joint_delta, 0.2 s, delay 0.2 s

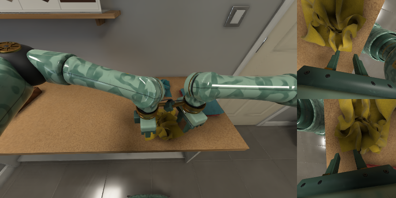R joints 103 42 -93 126 121 -105 7, 410 -145 886, 0 1 -100, 94 35 1, 40. L joints 113 13 -102 114 122 -92 41, 390 5 885, 0 1 -100, -100 -8 0, 39. Torso joints 232. Base. Head 0 46. Camera 194 0 1267, 70 0 -72, 0 -100 0

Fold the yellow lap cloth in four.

R459503491490448518491497 L472498477494453520524497 B500500500
